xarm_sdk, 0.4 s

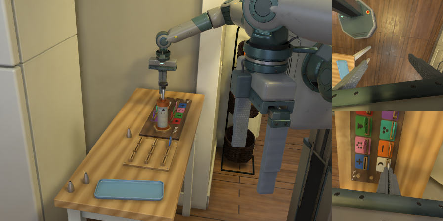R 373 -719 873, 0 0 -100, 95 -30 0, 2. L 352 433 1215, 0 0 -100, 0 100 0, 128. Base. Camera 564 932 1548, -12 -90 -42, -99 11 3
right.set_servo_cartesian([373.2, -718.7, 873.2, -179.8, -0.1, 72.4])
right.set_gripper_position(12)
left.set_servo_cartesian([352.0, 433.2, 1214.6, -180.0, -0.1, -180.0])
left.set_gripper_position(850)
base.move(0.0, 0.0, 0.0)

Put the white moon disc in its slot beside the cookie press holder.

right.set_servo_cartesian([373.6, -717.1, 872.6, -179.8, -0.1, 72.4])
right.set_gripper_position(0)
left.set_servo_cartesian([352.1, 433.1, 1214.6, -180.0, -0.1, -180.0])
